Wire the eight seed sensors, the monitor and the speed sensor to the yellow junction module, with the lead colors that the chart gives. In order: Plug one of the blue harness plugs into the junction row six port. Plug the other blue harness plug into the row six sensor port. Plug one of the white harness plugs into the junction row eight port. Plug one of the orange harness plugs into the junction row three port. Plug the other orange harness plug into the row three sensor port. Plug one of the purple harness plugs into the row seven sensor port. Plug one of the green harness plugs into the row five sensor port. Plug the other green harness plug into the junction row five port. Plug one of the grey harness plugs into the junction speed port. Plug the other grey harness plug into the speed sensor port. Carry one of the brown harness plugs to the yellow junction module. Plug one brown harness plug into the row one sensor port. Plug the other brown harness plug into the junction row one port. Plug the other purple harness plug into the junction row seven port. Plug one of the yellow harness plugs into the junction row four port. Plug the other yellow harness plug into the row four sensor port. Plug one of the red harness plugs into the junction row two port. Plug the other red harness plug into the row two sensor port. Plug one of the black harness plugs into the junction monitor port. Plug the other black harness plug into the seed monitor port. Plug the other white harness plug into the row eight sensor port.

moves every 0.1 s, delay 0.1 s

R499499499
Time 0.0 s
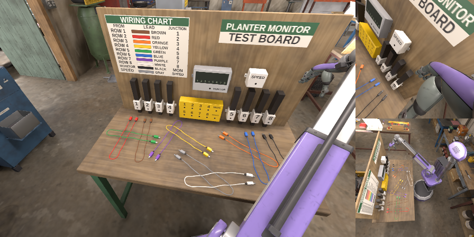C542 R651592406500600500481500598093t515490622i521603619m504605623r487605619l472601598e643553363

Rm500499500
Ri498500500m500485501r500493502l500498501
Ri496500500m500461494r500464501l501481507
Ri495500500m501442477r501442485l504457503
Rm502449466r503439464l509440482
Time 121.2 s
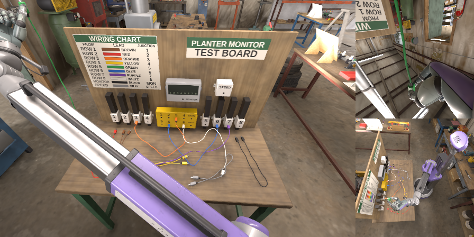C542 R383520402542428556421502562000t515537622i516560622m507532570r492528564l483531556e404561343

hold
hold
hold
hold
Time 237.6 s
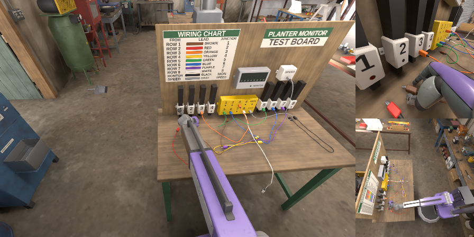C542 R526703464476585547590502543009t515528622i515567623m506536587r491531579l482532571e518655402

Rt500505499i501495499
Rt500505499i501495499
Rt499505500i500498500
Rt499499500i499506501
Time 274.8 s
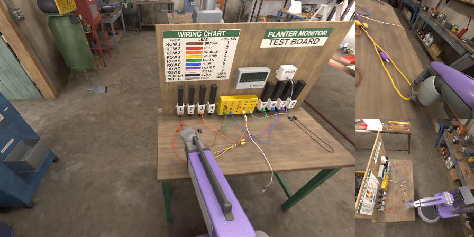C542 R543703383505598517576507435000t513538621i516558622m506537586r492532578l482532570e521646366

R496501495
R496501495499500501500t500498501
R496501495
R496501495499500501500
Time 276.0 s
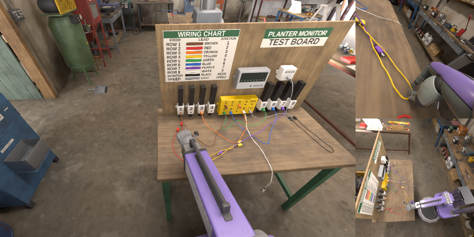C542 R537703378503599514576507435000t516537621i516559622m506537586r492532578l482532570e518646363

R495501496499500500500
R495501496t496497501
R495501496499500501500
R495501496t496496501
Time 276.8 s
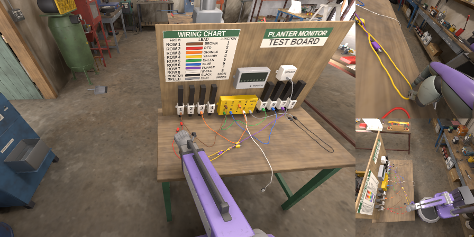C542 R533703376502599513576507435000t515537622i516559622m506537586r492532578l482532570e515646361

R495501497499501501500
R495501497
R495501497
R494501497
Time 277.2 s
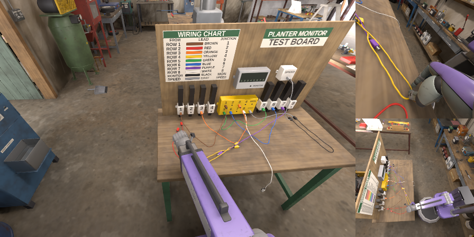C542 R531703374501599512575507434000t515537622i516559622m506537586r492532578l482532570e513646360

R494501497
R494501497
R494501497
R494501497
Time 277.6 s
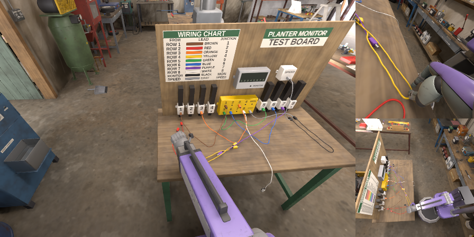C542 R529703374501599512575507434000t515537622i516559622m506537586r492532578l482532570e512646360

R494501497
R494501497
R494501497499501500500t497496501
R494501497
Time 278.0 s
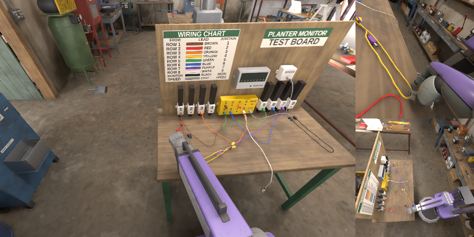C542 R526703372501599512575507434000t515537622i516559622m506537586r492532578l482532570e510646359

R494501497
R494501497
R494501497
R495501497
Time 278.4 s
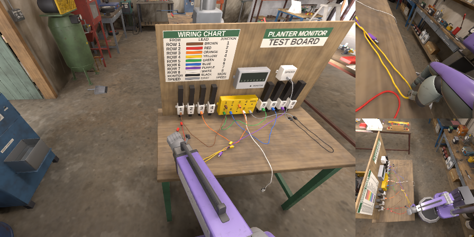C542 R524703371502599511574506433000t515537622i516559622m506537586r492532578l482532570e508646358

R495501497500500501500
R494501497
R494501498
R494501498
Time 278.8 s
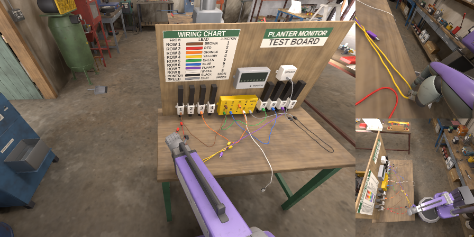C542 R522703371501599512574507433000t515537622i516559622m506537586r492532578l482532570e507645358

R494501497
R496501498499501500500t496496500
hold
hold
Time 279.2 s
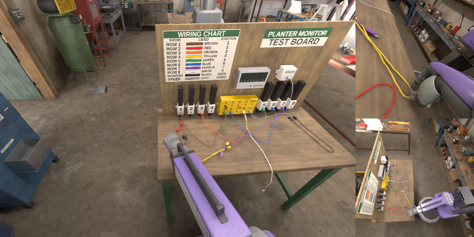C542 R520703370501599511574507433000t515536622i516559622m506537586r492532578l482532570e505646357

R500501499
hold
Rt499499500i501498499
Rt500506498i501493498m500499498r500499498l501500499
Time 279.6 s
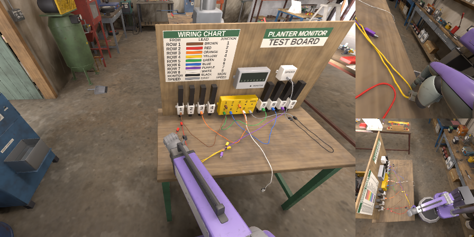C542 R520703370501599511573506432000t515536621i516559622m506537586r492532578l482532570e505646358

Rt501511496i502488496m500498496r500499496l502499497
Rt502519492i503482493m500498496l502499496
Rt504527486i505474487m500498496r500499496l502499496
Rt503522489i504479490m500498496r500499496l502499496
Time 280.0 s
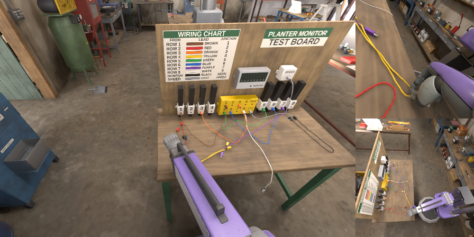C542 R519703370501599511573506432000t516541620i517551619m506535584r492531575l483531568e505646358

Rt502517493i503485494m500498496r500499496l501499496
R499500499500499500500t501511497i501491497m500499496r500499496l501499496
R496500499t500509498i501493498m501499496r500499496l501500497
R494500499500499501500t500508499i501495498m501499496r500499496l501500498
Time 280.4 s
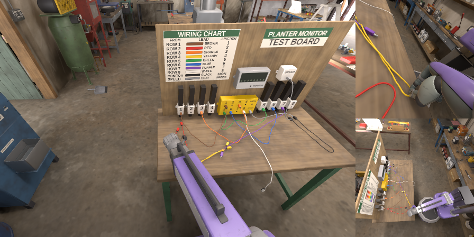C542 R519703370501599511574506433000t516541621i518550619m506534580r492530571l484529562e504646357

R494500499500498501500t500506499i501496499m500499496r500499496l500501499
R494501498t499505499i500497499m500499496r500500497
R494501498500499500500t499503499i500498499m500500499r499501499l500501503
R493501498500499500500m500500502r499501502l500501504
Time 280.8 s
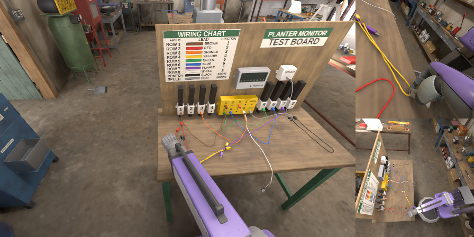C542 R517703369501599511575507434000t517542621i518552620m507533576r492529568l483530560e503646357

R493501499t498501500i500498499m500501504r499501503l500501505
R494501499500499500500m500501505r500501503l500501505
R494501499500498500500m500501505r500500503l500501505
R494501498i500498499m500501505r500500502
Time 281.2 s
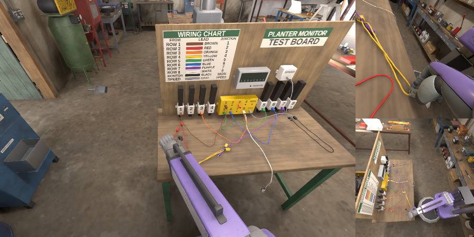C542 R514703369501599511576506435000t517542621i517553620m507534578r491530572l482531564e500646356

R493501499500499501500t498500500r500500502l500501503
R493501499500499501500m500501504
R493501499500498501500m500501504r500500501l500501502
R494501498
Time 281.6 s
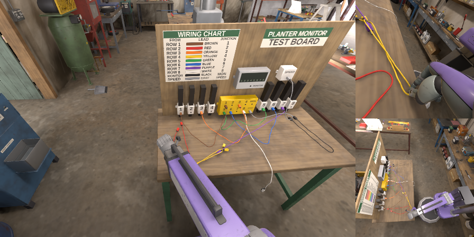C542 R512703369501599511577507437000t517542621i517554620m506535581r492530575l482532567e498646356

R494501498500499500500
R493501499500499500500l501500501
R493501499500498500500i500498499
R493501499
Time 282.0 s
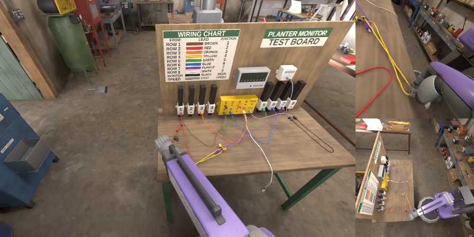C542 R510703368501599511578507438000t518542621i517554620m506535583r492530576l482532568e496646355

R494501499500498501500m500501503l500500501
R493500498
R500499500500500500500
R503500500500500500500t497503499i501493498
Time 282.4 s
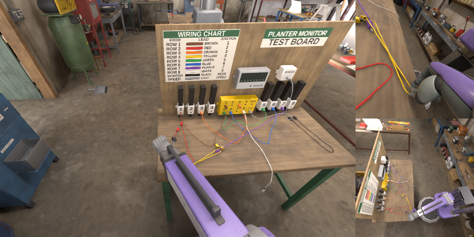C542 R507703368500599511580507440000t518543621i517555620m506536584r492530576l482532569e494646354

Rt499511496i502487496m500499499r500500498l501500499
Rt501518492i503481492m500498496r500499496l502499496
Rt501519491i503481492
Ri503482492m500498496r500499496l502500496
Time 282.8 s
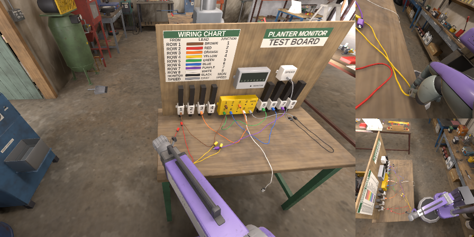C542 R508703368500599511580507440000t516542622i518551620m506535582r492530574l483531566e495645354

Ri502483492m501499496r500499496l501500496
Rt500516494i501488495m501499496r500499496l501500496
Rt499499500i499506501m500501505r500501503l500500503
Rt498495500i498509502r500501505
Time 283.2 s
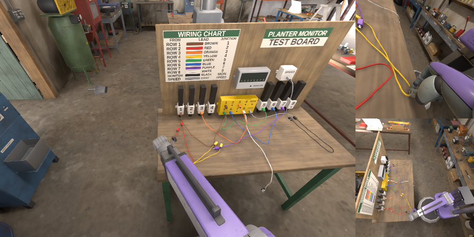C542 R508703368500599511580507440000t516541622i518550620m507535580r492529570l483531561e495645354

Rt498494500
R501500500500499500500t498494500i499504501m500501503r499501503l499500503
R504499500t498494501m500501502r499501502
R508497500t500506498i500501500m500501501l499502504
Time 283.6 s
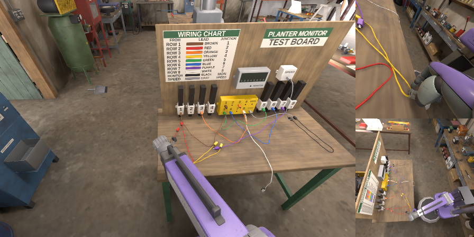C542 R508703368500599511580507440000t516538621i516559621m506535585r492530576l483531566e495646354

R509491500t502522491i502487496m500499497r500500497l501501500
R508484500t505534482i505474489m500498496r500499496l501500497
R506475500t505529483i505475488m500498496l502500496
R505469501t504529484i505475488m501498496r500499496l502500496
